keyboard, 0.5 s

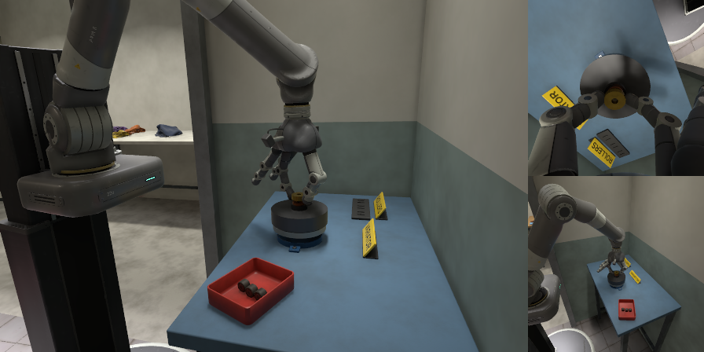R 71 244 744, 0 100 0, -63 0 78, 30, tips 0 -30 176, 30 125 157, 0 24 178, -30 125 157. Base. Camera 361, -1 26 97, 100 4 0

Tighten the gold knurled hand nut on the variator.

> d1 e58 x19 thumb 0 16 -6 index 0 -14 10 middle 0 -22 -10 ring 0 -12 10
